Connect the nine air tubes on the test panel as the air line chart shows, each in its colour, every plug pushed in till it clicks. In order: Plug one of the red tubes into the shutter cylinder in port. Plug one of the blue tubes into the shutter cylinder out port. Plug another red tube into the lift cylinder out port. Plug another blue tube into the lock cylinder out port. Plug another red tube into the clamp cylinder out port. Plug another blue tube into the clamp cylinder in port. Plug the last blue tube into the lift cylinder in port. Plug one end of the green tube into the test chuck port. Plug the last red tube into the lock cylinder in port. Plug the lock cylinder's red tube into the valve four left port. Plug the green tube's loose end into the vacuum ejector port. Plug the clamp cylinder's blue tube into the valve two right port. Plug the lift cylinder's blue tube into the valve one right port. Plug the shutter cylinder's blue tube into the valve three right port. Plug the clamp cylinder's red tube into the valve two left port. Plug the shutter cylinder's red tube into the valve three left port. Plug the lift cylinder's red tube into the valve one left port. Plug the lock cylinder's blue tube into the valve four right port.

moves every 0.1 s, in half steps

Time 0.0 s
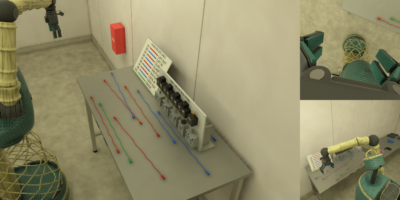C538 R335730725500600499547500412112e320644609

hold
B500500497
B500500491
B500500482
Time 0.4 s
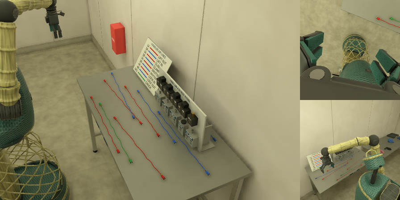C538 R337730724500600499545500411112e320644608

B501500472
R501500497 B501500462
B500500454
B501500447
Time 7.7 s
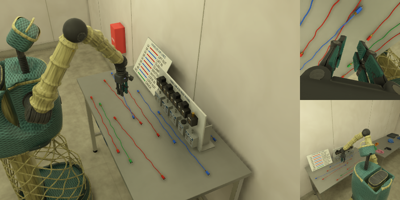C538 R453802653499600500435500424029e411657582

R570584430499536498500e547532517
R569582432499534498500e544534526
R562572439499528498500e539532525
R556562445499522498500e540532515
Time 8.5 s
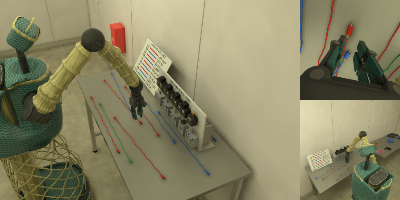C538 R477829629500600501415500448029e429670584

R508506493e506506500
Re501502502
hold
hold
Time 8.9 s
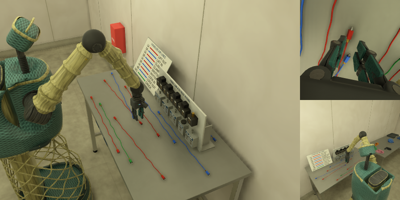C538 R478830628500600500415500448029e430671583

R500500500
hold
R501506502
R504518507500502500500
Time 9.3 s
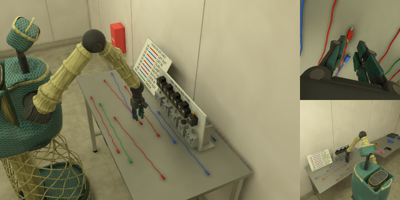C538 R478830628500600500415500448029e430671584

R507532508
R507540508
R504536505
R500526500
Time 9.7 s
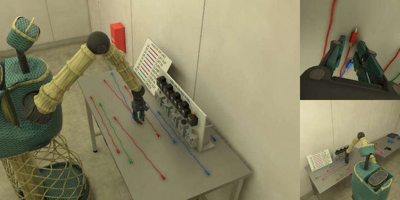C538 R479838630500600500414500448029e435676588

R499514498
R500506500
hold
hold
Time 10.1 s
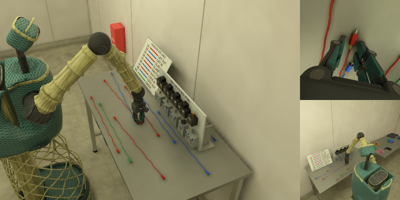C538 R479840630500600500414500448029e436677589

R498500501500500500471
hold
hold
hold
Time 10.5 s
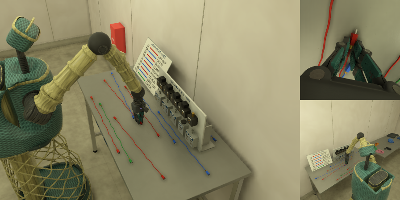C538 R479840630500600500414500448014e436677589

R501488504500498500500
R502468508497494499500e486484488
R502454512497480499500e483478480
R500454515497460499500e486480475
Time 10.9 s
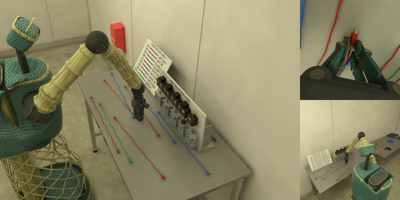C538 R479834631501600499418500442014e433674587

R503462516497446497500e493486471
R505470515497442497500
R505472515497440497500
R503472516497440497500
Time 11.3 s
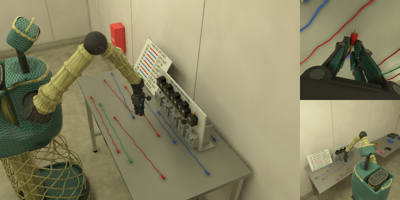C538 R480827634504600498450500414014e432672581

R502476520496440495500
R505482523498442494500e507504470
R506488525499442496500
R506492527501442496500
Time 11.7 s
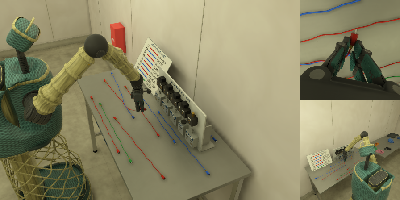C538 R482822640508600499498500400014e434673575

R515500535501444496500
R530512547501448496500e539538492
R543522551501460496500e547548502
R551528549501474497500
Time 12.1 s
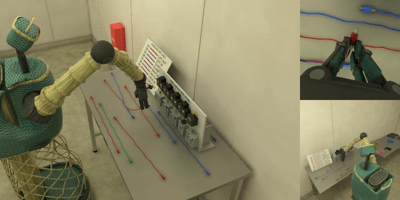C538 R487825648511599503530499405014e442680573

R547524542501484497500
R539520536501488497500
R529516526501492497500
R521512519502496499500
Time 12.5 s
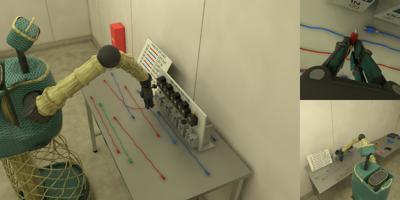C538 R497830657511599504540500408014e448689577

R512506511502498499500
R504502505
hold
hold
hold
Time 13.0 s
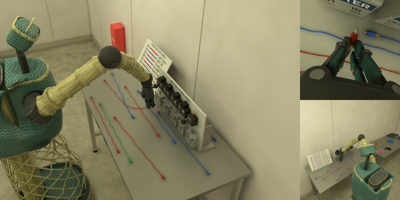C538 R498830658511599505540500409014e449690578

R507500515
R515502527
R519502526
R517502515e509512508
